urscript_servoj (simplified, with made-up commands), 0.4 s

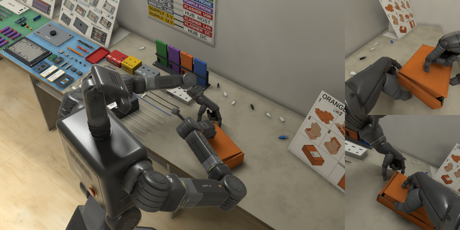R joints 55 16 -78 102 16 -80 87, 466 54 871, 8 21 -97, 100 -3 8, 32, tips 16 14 124, 16 78 125, 6 44 68, -10 41 61, -21 40 55. L joints 59 26 -67 50 113 -59 -29, 552 98 836, -39 -42 -82, -73 68 0, 50, tips 15 -2 124, 15 -90 126, 7 -44 75, -10 -40 66, -22 -39 59. Torso joints 331. Base. Camera -350 -838 2299, 41 55 -73, 78 -63 -3
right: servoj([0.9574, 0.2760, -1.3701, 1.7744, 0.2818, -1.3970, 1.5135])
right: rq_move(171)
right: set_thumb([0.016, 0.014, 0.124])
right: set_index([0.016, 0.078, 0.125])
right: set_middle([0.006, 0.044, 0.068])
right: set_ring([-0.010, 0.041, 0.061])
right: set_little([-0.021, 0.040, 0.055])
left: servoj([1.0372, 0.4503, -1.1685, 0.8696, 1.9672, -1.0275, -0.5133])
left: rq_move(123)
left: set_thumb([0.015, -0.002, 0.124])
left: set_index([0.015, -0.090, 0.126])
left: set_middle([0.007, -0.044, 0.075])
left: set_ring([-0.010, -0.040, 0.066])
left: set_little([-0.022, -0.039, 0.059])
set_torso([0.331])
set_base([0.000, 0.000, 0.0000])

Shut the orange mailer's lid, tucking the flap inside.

right: servoj([0.9656, 0.2717, -1.3381, 1.7394, 0.4584, -1.4165, 1.4717])
right: rq_move(194)
right: set_thumb([0.015, 0.017, 0.124])
right: set_index([0.015, 0.076, 0.125])
right: set_middle([0.006, 0.044, 0.070])
right: set_ring([-0.010, 0.041, 0.062])
right: set_little([-0.021, 0.039, 0.057])
left: servoj([1.0370, 0.4508, -1.1687, 0.8696, 1.9670, -1.0287, -0.5138])
left: rq_move(126)
left: set_thumb([0.015, -0.001, 0.125])
left: set_index([0.016, -0.088, 0.125])
left: set_little([-0.021, -0.039, 0.059])
set_base([0.000, 0.000, -0.0002])
